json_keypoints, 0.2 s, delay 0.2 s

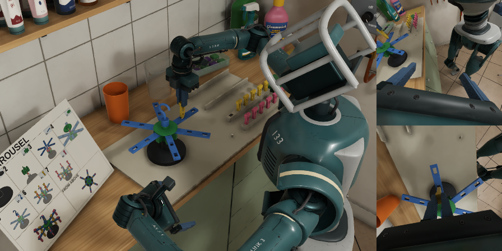R 452 -266 194, 2 0 -100, -87 50 -1, 11. L 348 174 185, -37 -71 -59, -65 66 -38, 110. Base. Camera 138 927 1091, 19 -75 -63, -97 -24 0
{"right": {"points": [450.1, -266.5, 314.2, 465.4, -273.7, 194.4, 438.7, -258.3, 194.0]}, "left": {"points": [392.3, 259.1, 256.0, 305.4, 216.2, 159.9, 390.2, 130.9, 209.2]}, "base": [0.0, 0.0, 0.000]}

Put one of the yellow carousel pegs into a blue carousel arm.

{"right": {"points": [450.2, -267.3, 300.2, 461.0, -271.9, 180.3, 443.4, -261.7, 180.0]}, "left": {"points": [392.4, 259.0, 255.9, 305.5, 216.1, 159.9, 390.3, 130.8, 209.2]}}
